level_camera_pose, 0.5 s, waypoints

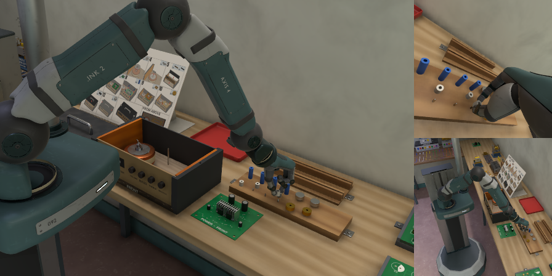R 226 661 943, 7 100 2, 90 -7 44, 1, tips 15 35 124, 16 59 125, 6 44 71. Base. Camera 722, 2 48 88, 100 -5 0
R556665486507600502590493544001t500500500i500500500m500500500 B500500500

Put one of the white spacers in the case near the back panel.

R536648493510599504584489553001t500505499i501495499m500500495
